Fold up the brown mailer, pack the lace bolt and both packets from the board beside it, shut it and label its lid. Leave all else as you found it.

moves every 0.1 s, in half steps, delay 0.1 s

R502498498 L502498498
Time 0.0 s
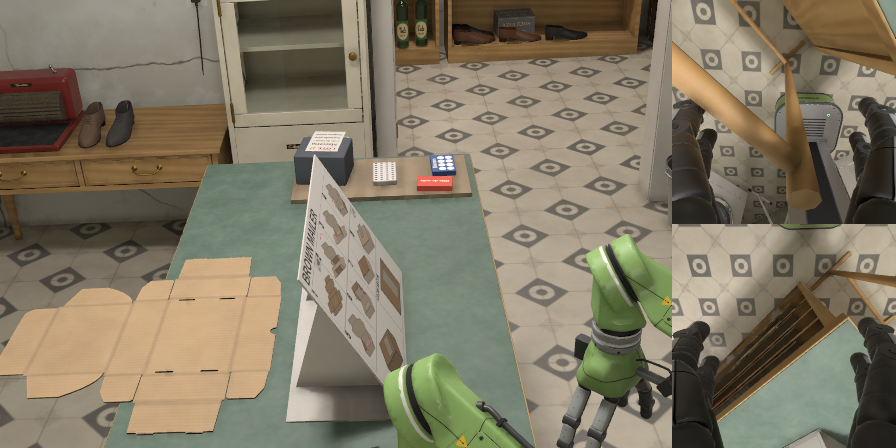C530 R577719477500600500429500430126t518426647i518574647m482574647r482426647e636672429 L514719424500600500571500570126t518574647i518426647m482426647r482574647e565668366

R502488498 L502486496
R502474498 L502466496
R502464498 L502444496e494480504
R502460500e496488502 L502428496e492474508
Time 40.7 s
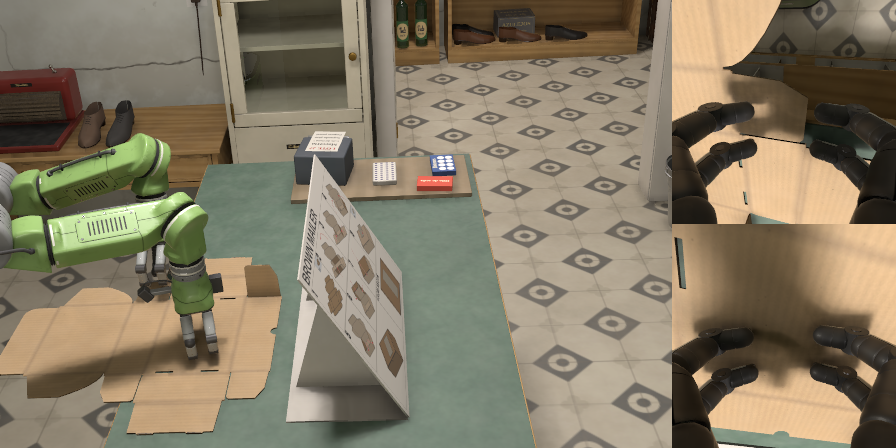C530 R425743571501600501478499597046t518469631i518531630m482531631r482469630e353669545 L398741620499598480502520598046t518531631i518469630m482469630r482531631e323691628

Ri500505503
L502502498
L502506496
Rt501497503 L502512492500502500500
L502508484
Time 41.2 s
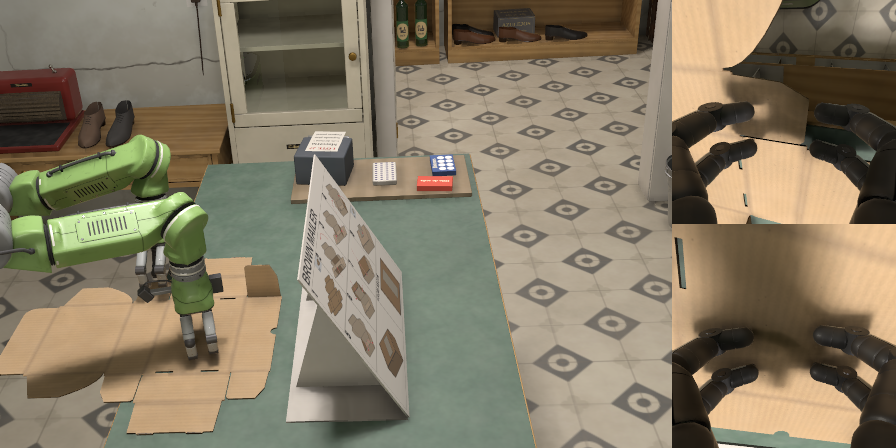C530 R425743571501600501478499597046t518469631i518531630m482531631r482469630e353669545 L398742619499598480503520598046t518531631i518469630m482469630r482531631e323691627

L502502480498500500500
L500496488496500500500
Rt500498502 L500490494492500500500
Ri500506503 L500480494486500500500t500496499r500498499
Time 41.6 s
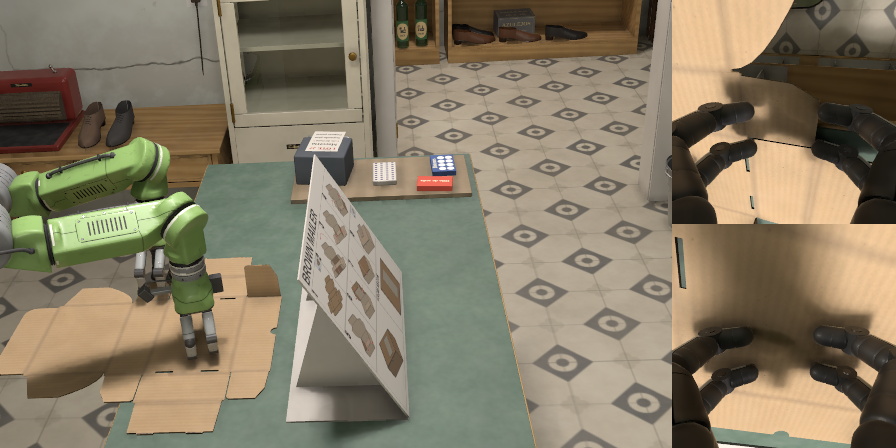C530 R425743571501600501478499597046t519469631i518531630m482531631r482469631e353669545 L398741617499597477503523597049t518534631i518469630m482469630r482533631e323691627

Rr500496504 L502472494482500500500r500497499
L502468490476500500500
L502464486472500501500t500495498r500496499
Rt499498502 L502462480472500503500t500494498
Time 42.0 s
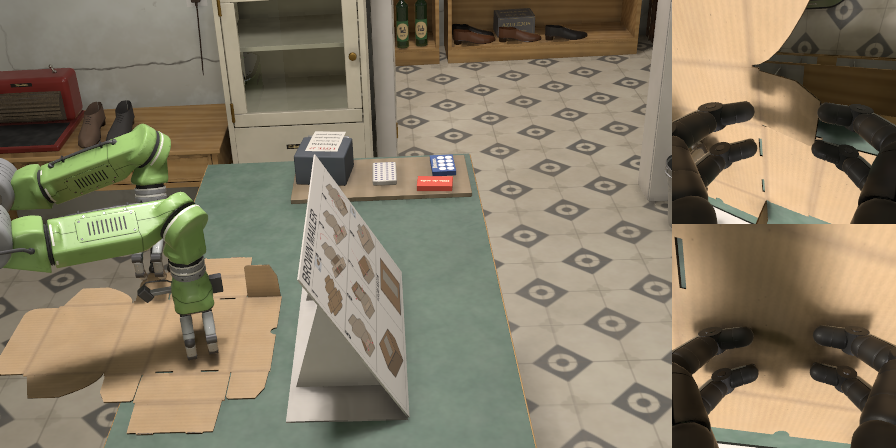C530 R425743571501600501478499597046t519469631i518531630m482531631r482469631e353669545 L398734616499592462503538592048t518533631i518469630m482469630r482533630e324688629

L502464474472500503500t500494499r500496500
Rt499499502 L501470466482500500500
Rt500499502 L501478460
L501490452500500502500
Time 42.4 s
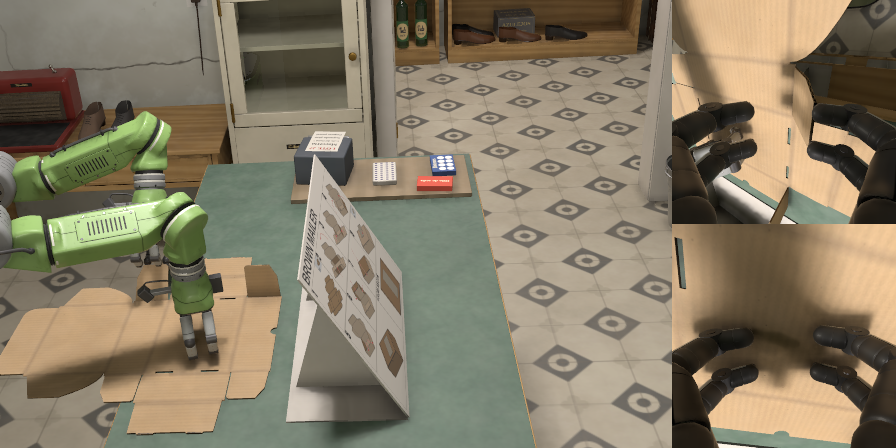C530 R425743571501600501478499597046t518469631i518531630m482531631r482469631e353669545 L398726610499587451503549587043t518528629i518469630m482469630r482528629e324686629

L501502446506500502500t500500501r500501502
L499510440510500502500r500504503
Rr500495504 L499516438510500502500t500504503r500506504
L499526440510500502500t500506504r500509505
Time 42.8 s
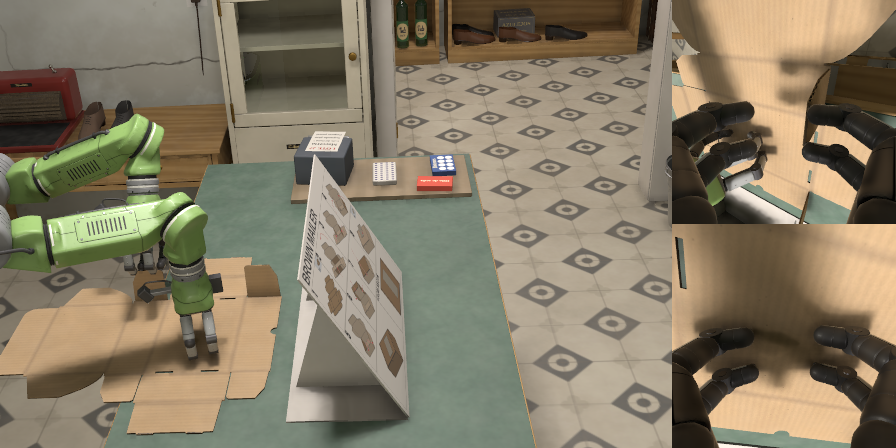C530 R425743571501600501478499597046t518470631i518532630m482531631r482469631e353669545 L397727598499591458502542590043t518527630i518469630m482469630r482528630e323686626

L503526446508500498500t500504502r500504501
Ri500505503 L501530454506500498500
L499536464504500500500r500499499
Rt501498502 L500536474t500501500
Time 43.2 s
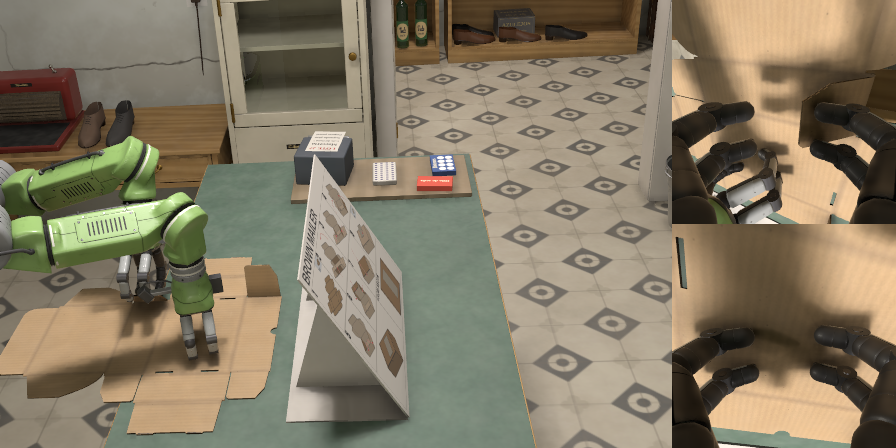C530 R425743571501600501478499597046t518470631i518532630m482531631r482469631e353669545 L397733589499593463503537593046t518531631i518469630m482469630r482531631e324688624

Rr500494504 L502530484
Ri500504503 L502522490t500500499
L500516494
Rt500498502
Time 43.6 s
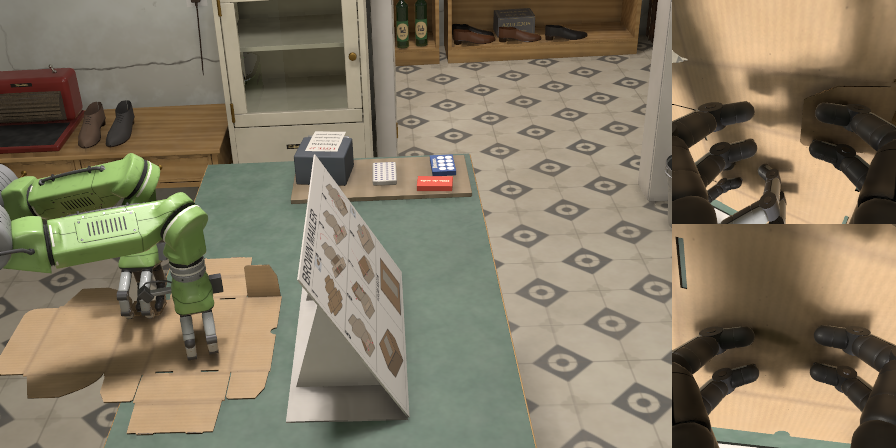C530 R425743571501600501478499597046t519469631i518532630m482531631r482469631e353669545 L397738586499593463503537593047t518532631i518469630m482469630r482531631e323690623

L502504500t500499500
Rr500494504 L502502500
hold
Rt499498502 Lr500501500
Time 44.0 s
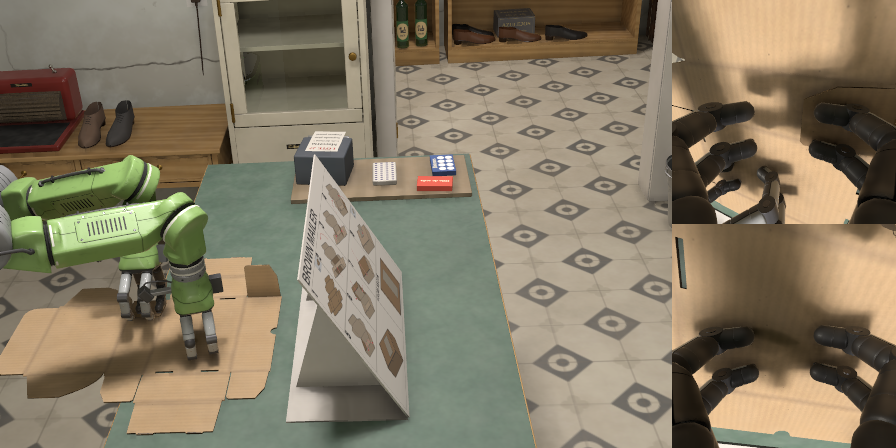C530 R425743571501600501478499597046t519469631i518531630m482531631r482469630e353669545 L397739586499593463502537593046t518531630i518469630m482469630r482531631e323690623

Ri500504503r500493503
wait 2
Rt500499502m500501500 L502482506
L502462514
L503454530
